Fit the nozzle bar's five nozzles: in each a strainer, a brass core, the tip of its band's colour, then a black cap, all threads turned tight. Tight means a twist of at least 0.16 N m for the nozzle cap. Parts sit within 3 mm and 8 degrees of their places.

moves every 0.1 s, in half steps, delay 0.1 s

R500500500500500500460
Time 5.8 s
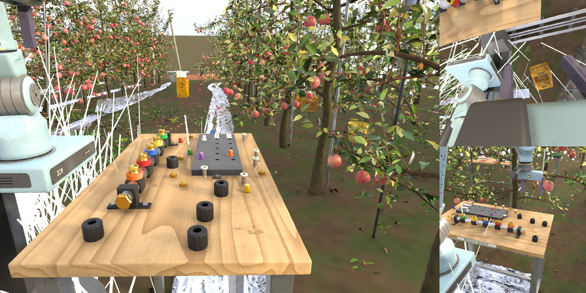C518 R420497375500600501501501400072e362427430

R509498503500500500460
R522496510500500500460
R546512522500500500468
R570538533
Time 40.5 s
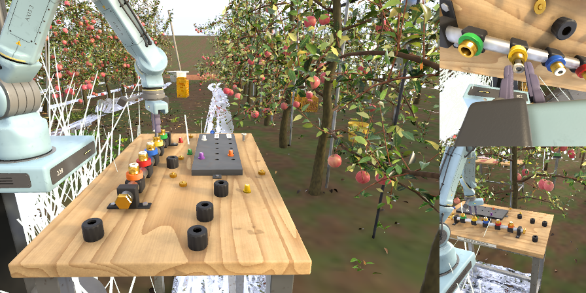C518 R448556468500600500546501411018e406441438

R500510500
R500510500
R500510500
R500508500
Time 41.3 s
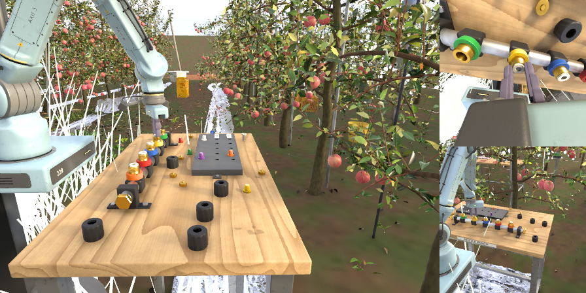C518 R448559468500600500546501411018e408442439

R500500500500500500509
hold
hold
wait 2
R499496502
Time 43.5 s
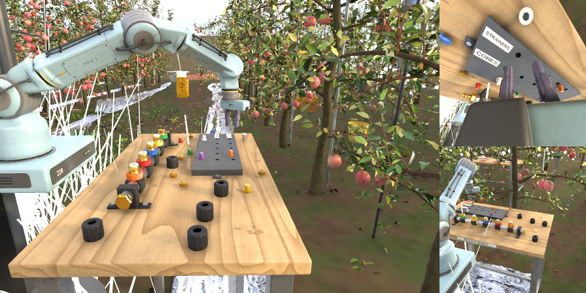C518 R509562509499600500579501439030e443483465

R550514533500492500500
R540520528500494500500
R528518517
hold
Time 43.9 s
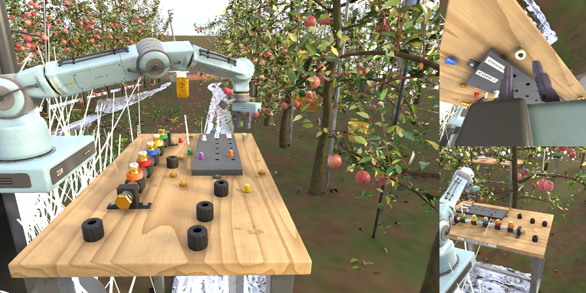C518 R518566516499600500582501443030e447501478

R502500501
hold
hold
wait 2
R500514500
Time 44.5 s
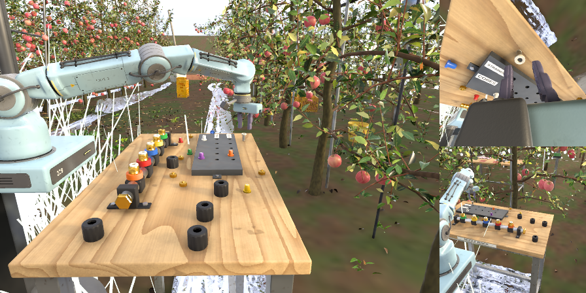C518 R519566516499600500582500443030e447505480

R500528500
R501530498
R503520497
R501512498
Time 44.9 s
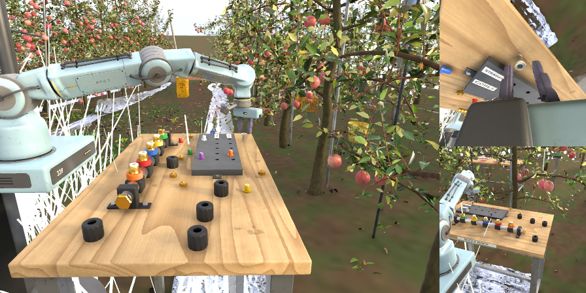C518 R519571516499600500582500443030e447506480

hold
hold
hold
R500500500500500500483
hold
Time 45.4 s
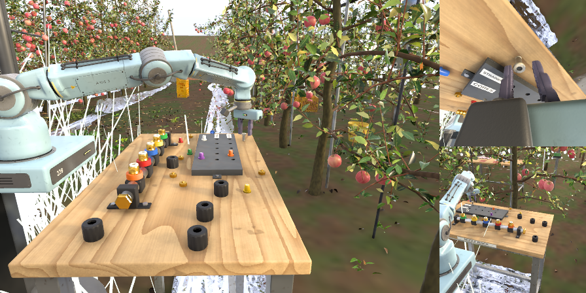C518 R519572516499600500582500443030e448507480

hold
hold
R500500500500500500492
hold
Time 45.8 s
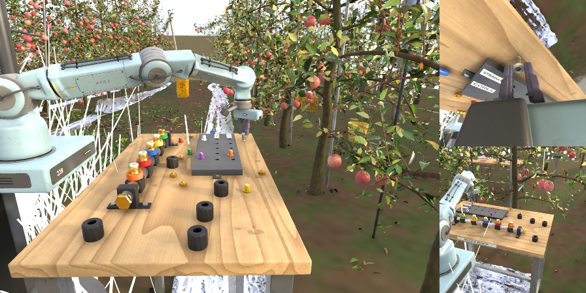C518 R519572516499600500582500443018e448507480

hold
hold
R498478501
R493456498
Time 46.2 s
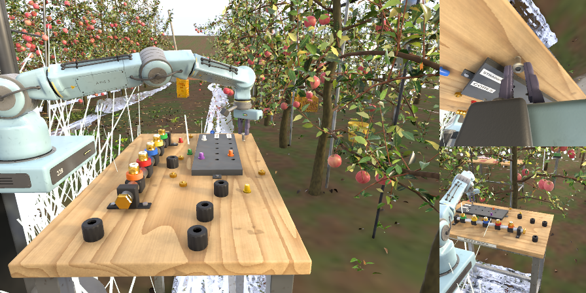C518 R519572516499600500582500443017e448507480

R476450490
R459456483
R450458479e483412444
R441464478
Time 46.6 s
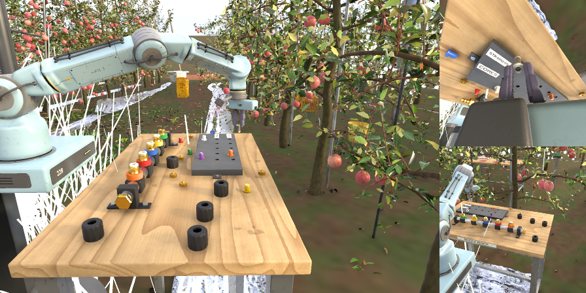C518 R513562513500600500582500443017e445494475

R429474473
R422480469
R410484464
R401486461
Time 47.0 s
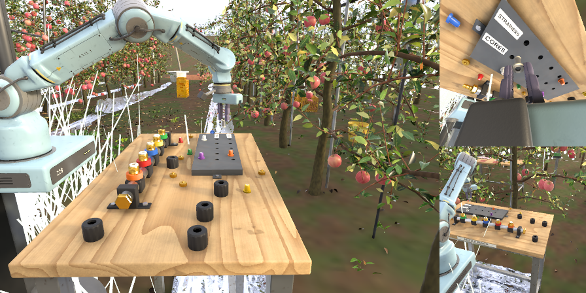C518 R498556508500600500582500443017e439476463

R394486459
R387486457e440424451
R384484455
R384484455
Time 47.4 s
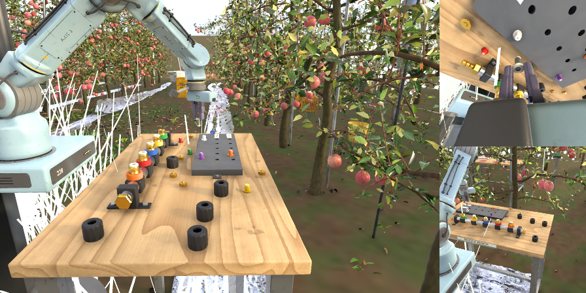C518 R475553499500600500582500443017e428458452

R389486458
R403490462
R424500470
R448510480
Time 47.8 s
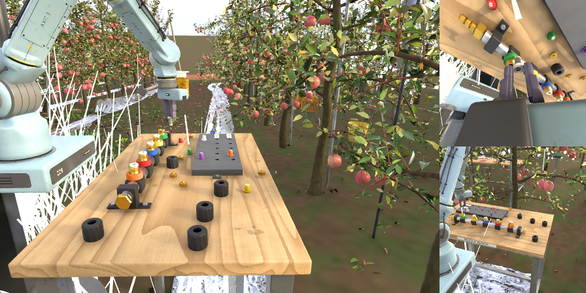C518 R452550490500600500582500443017e412444446

R469510488
R488504495
hold
hold
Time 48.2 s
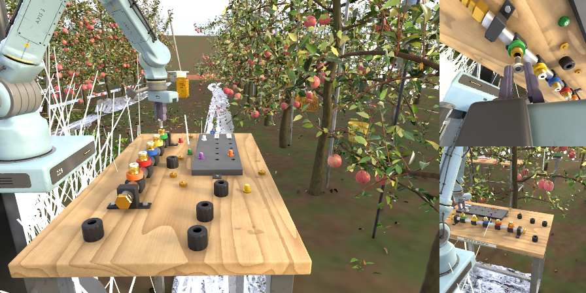C518 R446551488499600500582501443017e408441446

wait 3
R500502500
R500504500
R500506500
R500508500
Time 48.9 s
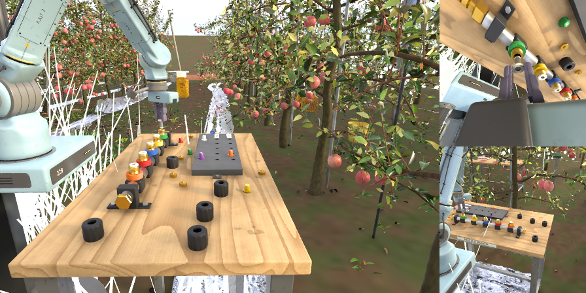C518 R447552488499600500582501443017e409442446

R500510500
R500510500
R500510500
R500510500
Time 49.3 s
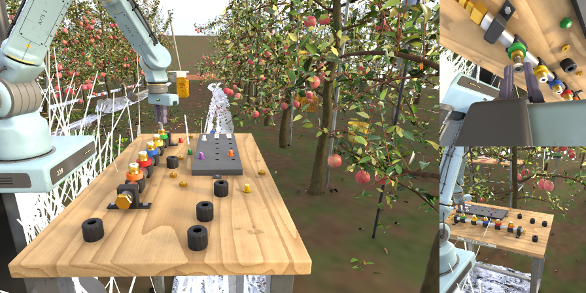C518 R447554488499600500582501443017e410443446

R500510500
R500510500
R500510500
R500510500
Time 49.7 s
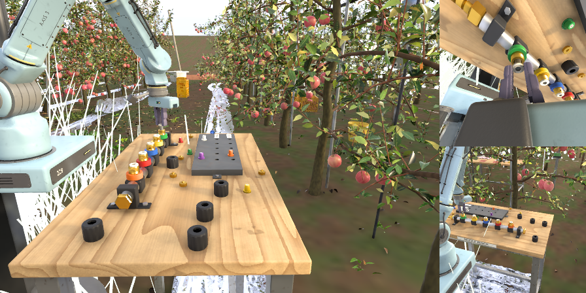C518 R447556488499600500582501443017e411444447

R500510500
R500510500
R500510500
R498508501
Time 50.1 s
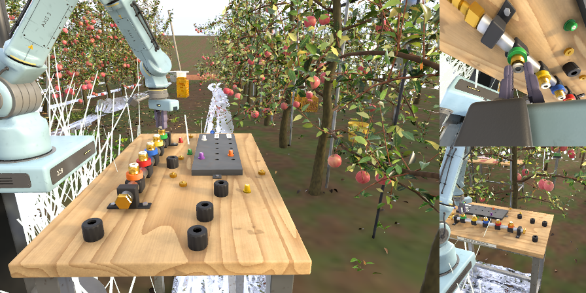C518 R447558488499600500582501443017e413445447

Re505504496
R501502502
hold
R500500500
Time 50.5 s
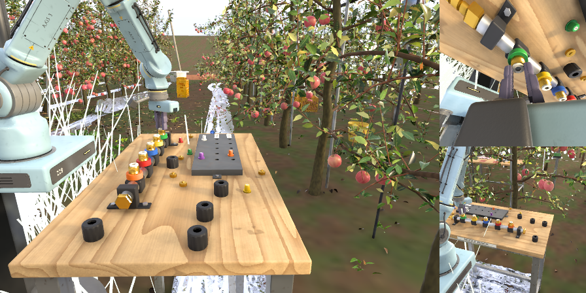C518 R446559488499600500582501443017e414445447

hold
R500500500500500500510
hold
hold
hold
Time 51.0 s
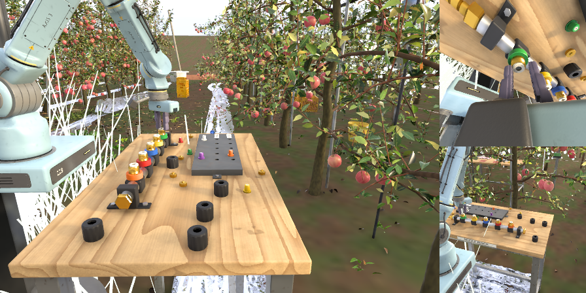C518 R446559488499600500582501443027e414445447

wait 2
R498496501
R497490503
R501482510
R510478520
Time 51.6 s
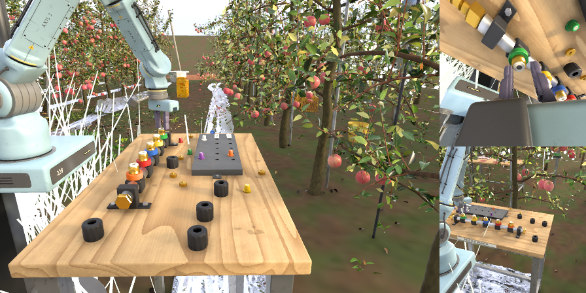C518 R446558489499600500582501443027e413445447

R524488545
R535502569
R544518585
R547528588
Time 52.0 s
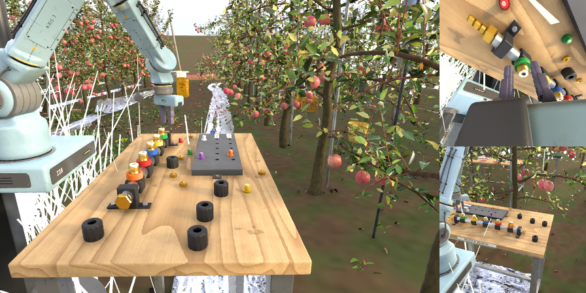C518 R451556498499600500582501443027e416447452

R547534588
R545536587502498499500
R537534575
R533532561e532550543
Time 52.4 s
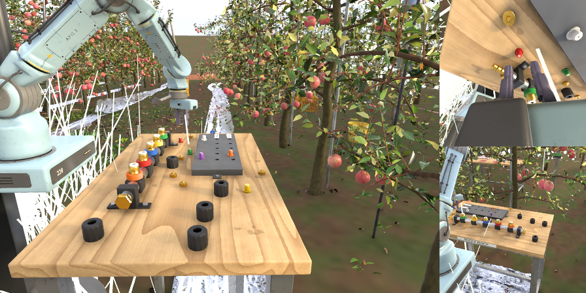C518 R461563516499600500582501443027e427458464

R523528543499500498500e524540530
R514524525
R506514513
hold
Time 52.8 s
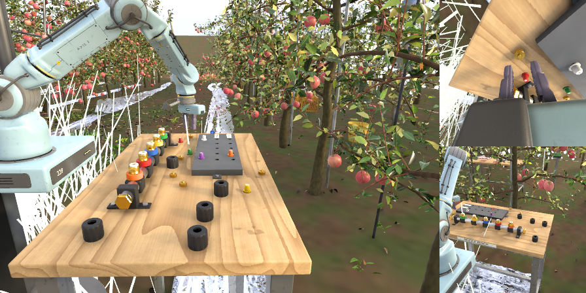C518 R466569526499600500583500444027e432467472

hold
hold
hold
R500518500
R502534499
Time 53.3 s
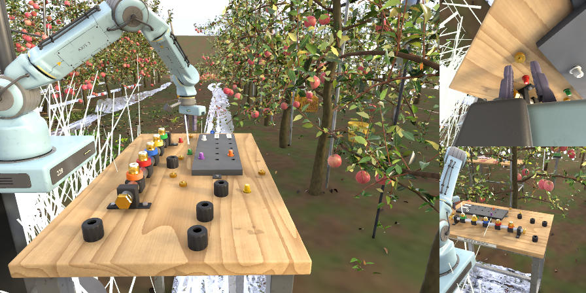C518 R466570527500600500583500444027e433468472

R502538499
R503526497
R503514497
hold
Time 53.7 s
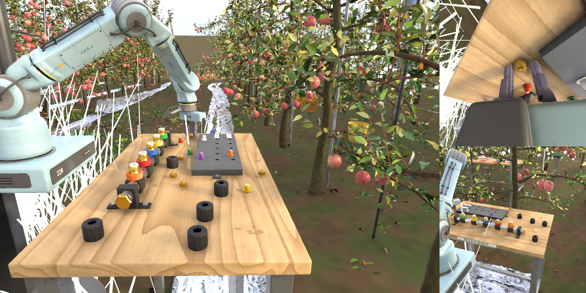C518 R467576527500600500583500444027e435472474

R500500500
hold
R500500500500500500486
hold
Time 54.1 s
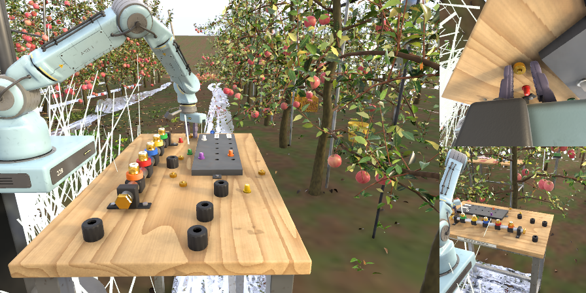C518 R467577527500600500583500444027e435472474

hold
hold
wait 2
R500500500500500500490
hold
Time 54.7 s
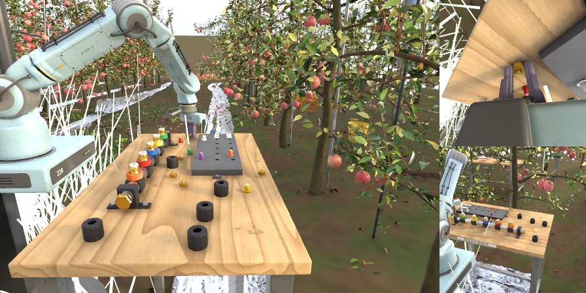C518 R467577527500600500583500444018e435472474

hold
hold
R499480498
R496458493500498500500
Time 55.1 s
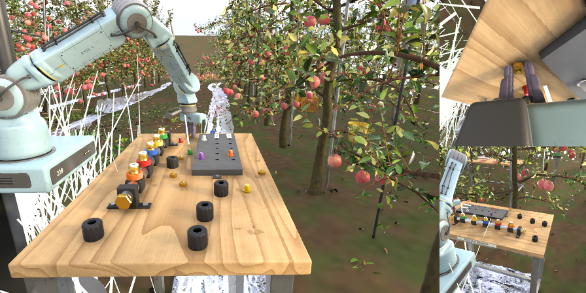C518 R467577527500600500583500444018e435472474

R485438471500492500500
R474432449500486500500
R461438426500480500500
R453452412501478502500
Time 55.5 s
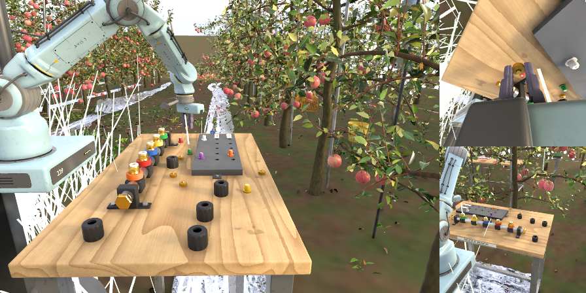C518 R464565521500600500586500449018e430462467

R449462405501478502500e454446422
R449470405500478500500e452450424
R453478412500482500500
R461484426498486501500
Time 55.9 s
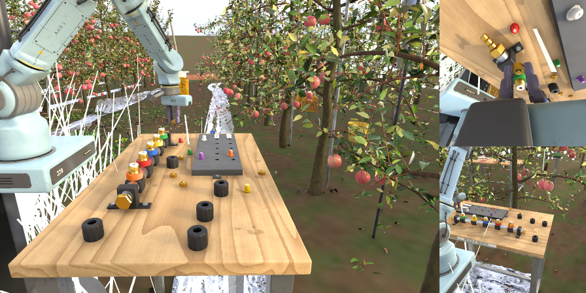C518 R453556501500600501593500463018e419449451

R471494444499490502500
R481504464
R492508481500498500500
hold
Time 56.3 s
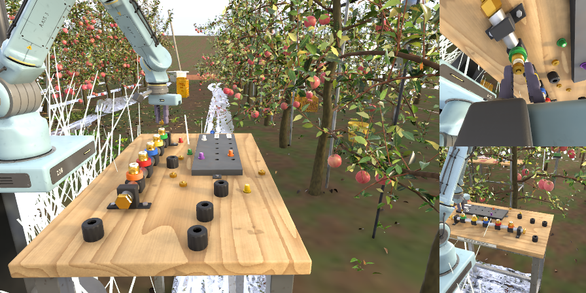C518 R446555488499600500596501470018e412444443

hold
R500500500
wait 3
R500502500
R500504500
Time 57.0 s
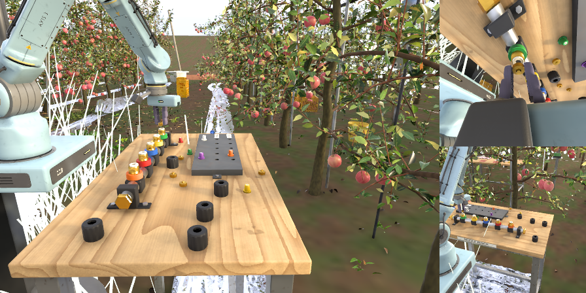C518 R446555488500600500596501471018e412444443

R500506500
R500508500
R500508500
R500508500
